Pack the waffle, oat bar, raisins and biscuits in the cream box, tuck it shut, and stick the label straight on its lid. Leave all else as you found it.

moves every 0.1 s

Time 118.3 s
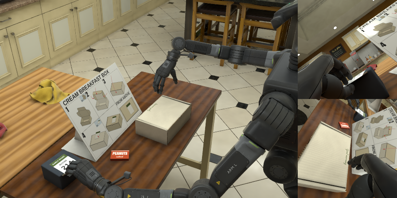C532 R522704605509600504426509433096t515488623i521606624m504606626r487607622l472603603e610665615 L427722478430550551541587471006t515466624i521442625m504447625r488445622l473441609e543705430

L501499500t500496500i500504500m501500500r500504500l500504500
L501499500t500501500i500505500l500504500
Li500505500l500504500
Lt500497499i500500499m500502499r500503500l500505500
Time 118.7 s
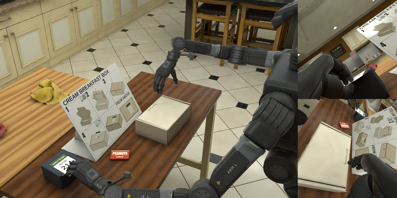C532 R522704605509600504426509433096t515488623i521606624m504606626r487607622l472603603e610665615 L427722478430550551541587471003t515465624i521447626m504446625r488449622l473446609e543705430

Lt500491498i499502498m500503499
L501496500
L500492501t501492498i500503499m500503499r500502499
L499487502t501492497i500503499m500504498r500503498
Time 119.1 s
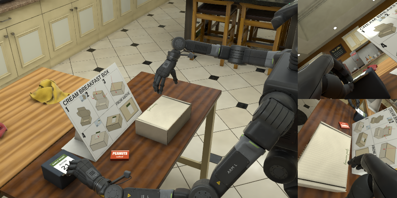C532 R522704605509600504426509433096t515488623i521606624m504606626r487607622l472603603e610665615 L427721478430550551541587471000t515462624i521448624m504447625r487450622l473450609e543705429

L498483502t501492497i500503499r501504498
L498480503t501491497i500503499
L497478503t501491497i500504498m500503499r500501500
L495477505
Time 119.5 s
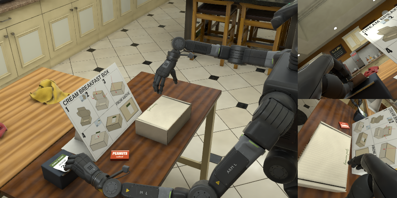C532 R522704605509600504426509433096t515488623i521606624m504606626r487607622l472603603e610665615 L425715479430550551541586471000t516460623i521448624m504449624r488453620l473450609e541703427

L493476506i499505498
L490474508
L491473510t500492497r500501500
L497471509
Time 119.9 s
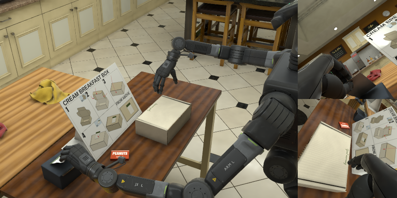C532 R522704605509600504426509433096t515488623i521606624m504606626r487607622l472603603e610665615 L421706482430550551541586471000t515460623i520448624m504449625r487452621l473450609e537698426

L509470509
R505498502 L529474513
R509498504 L546481519
R515498508 L556487526
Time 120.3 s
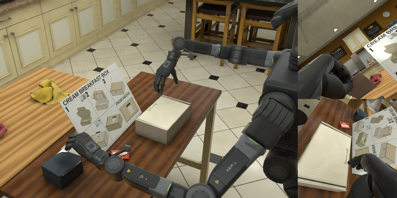C532 R523704605509600504426509433096t515488623i521606624m504606626r487607622l472603603e611665615 L430696487430550551541586471000t515460623i520448624m504449625r487453621l473450609e541697417

R519498511 L554488530500500501500
R520498512500499500500 L551490536
R520498512 L549492539e511508499
R520498512 L548493542501500500500
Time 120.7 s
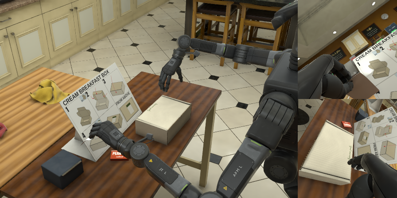C532 R530703610509600504427509432096t515488623i521606624m504606626r487607622l472603603e617666618 L450693501430550550541587471000t515460623i520448624m504449625r487453621l473450609e548701414

R521498511 L546494541501499500500
R521498511500499500500 L546496544501498499500
R520498511 L544496544501498499500
R516498509 L544497546501498499500m500504498e508520532
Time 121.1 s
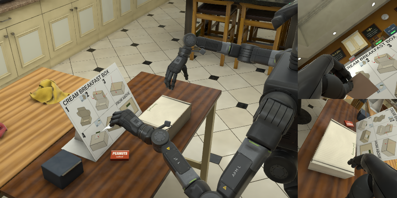C532 R538703614508600504427509432096t515488623i521606624m504606626r487607622l472603603e624666621 L468691517429550549542587473000t515460623i520448624m504449625r487453621l473450609e551707421

R512499506 L543498545501498500500e510520536
R506498503 L543499545501498500500
L542500545501498499500
L542501545501498499500
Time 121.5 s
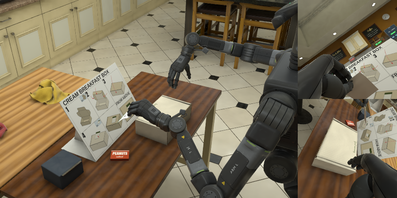C532 R541703616508600504427509432096t515488623i521606624m504606626r487607622l472603603e627666622 L484691535428550548544587475000t515460623i520448624m504449624r487453621l473450609e556716436

L543501546e522517547
R501499499 L543503545501498499500e522513545
L542503545e511505540
L542504545501498499500t499492497e499498536
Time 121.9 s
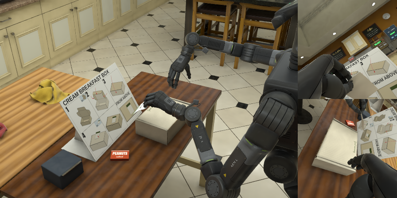C532 R541703616508600504427509432096t515488623i521606624m504606626r487607622l472603603e627666622 L500693553427550546545586478000t515460623i520448624m504449624r487453621l473450609e564721454

L541504544501499500500e491493534
R500499498 L542505544e500495538
L540505542e513498539
L535504536e517499535
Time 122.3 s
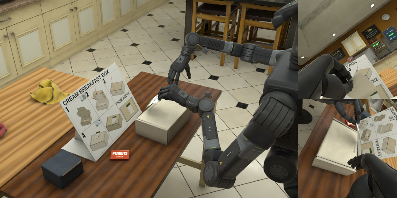C532 R541703616509600504427509432096t515488623i521606624m504606626r487607622l472603603e627666622 L516695571426550546546586479000t515460623i520448624m504449624r487453621l473450609e564719469

L526502525e508496525
L514501512e500496513
hold
hold
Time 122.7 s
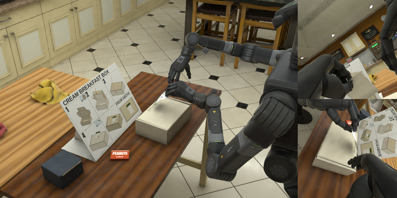C532 R541703616509600504427509432096t515488623i521606624m504606626r487607622l472603603e627666622 L523696578426550546546586479000t515460623i520448624m504449624r487453621l473450609e566718475

L500499499
hold
hold
hold
